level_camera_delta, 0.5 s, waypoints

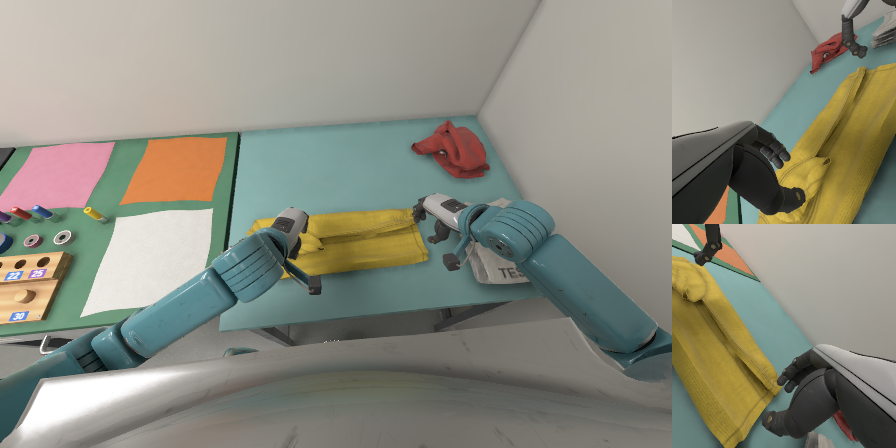R 204 507 282, -1 100 9, -36 -8 93, 40, tips 15 20 124, 21 74 125, 4 74 125. L -82 494 242, -1 99 14, -18 13 -98, 40, tips 15 -19 124, 21 -75 125, 4 -74 125. Base. Head -6 60. Camera 578, 0 87 50, 100 0 0

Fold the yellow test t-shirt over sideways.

R499489482492433496501t500500500i500500500m500500500 L590492561487561503500t500500500i500500500m500500500
